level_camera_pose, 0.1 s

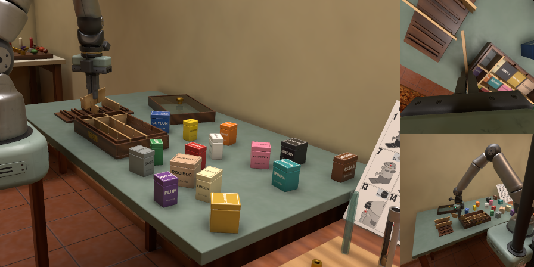R -325 303 1299, 0 100 1, 98 0 -21, 4. Base. Camera 411, 1 31 95, 100 -4 0
R419576575500600501598500479004 B500500500

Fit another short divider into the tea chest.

R428576562500600500581500441000
